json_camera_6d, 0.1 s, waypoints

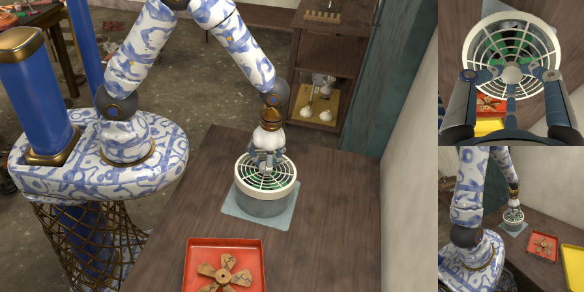R 135 57 1050, 0 75 66, 87 33 -37, 31, tips 0 -23 146, 22 13 146, -20 12 145. Base. Camera 879, 0 -75 -66
{"arm": {"position": [0.135, 0.057, 1.050], "rotation": [0.497, -0.574, 0.651, 0.868, 0.329, -0.373], "gripper": 0.031, "thumb": [0.000, -0.023, 0.146], "index": [0.022, 0.013, 0.146], "middle": [-0.020, 0.012, 0.145]}, "base": [0.000, 0.000, 0.000]}

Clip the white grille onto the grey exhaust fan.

{"arm": {"position": [0.134, 0.081, 1.072], "rotation": [0.497, -0.575, 0.650, 0.868, 0.329, -0.373], "gripper": 0.016, "thumb": [0.000, 0.007, 0.129], "index": [-0.016, -0.009, 0.118], "middle": [0.015, -0.008, 0.120]}, "base": [0.001, 0.000, 0.000]}
